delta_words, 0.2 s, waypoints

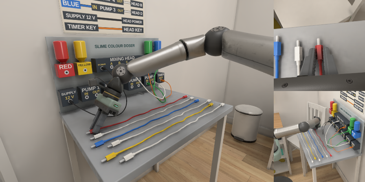R -162 271 462, -46 81 -36, -61 0 79, 13. Camera 287, -1 28 96, 100 4 0

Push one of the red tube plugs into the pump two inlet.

R right 2 up 24 away 1 cw 4 close 13
